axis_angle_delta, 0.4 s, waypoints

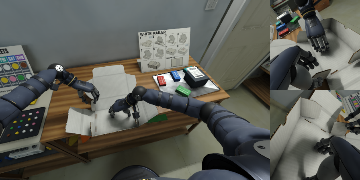R 455 -15 16, 1 1 -100, 23 97 1, 77, tips 16 -1 124, 21 92 125, 4 91 125, -13 93 122, -28 94 107. L 539 136 98, -24 1 -97, 11 99 -1, 28, tips 15 -25 125, 21 -68 126, 4 -68 125, -12 -69 122, -28 -71 109. Base. Head -14 50. Camera 123 -18 636, 62 -16 -77, -24 -97 0

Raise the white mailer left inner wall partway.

right position: -0.1 -0.2 -0.8; rotation: 0.96 0.28 0.01 0.5; gripper: 7.5; thumb: -0.1 0.3 0.1; middle: 0.0 0.1 0.0; ring: 0.0 0.0 0.0
left position: 0.1 -0.1 -2.7; rotation: 0.66 -0.02 0.75 0.3; gripper: 2.8; thumb: 0.0 0.0 0.0; index: 0.0 0.0 0.0; middle: 0.0 0.0 0.0; ring: 0.0 0.0 0.0; little: 0.0 0.0 0.0
base: 0.0 0.0 0.0
head: 0.1 0.0
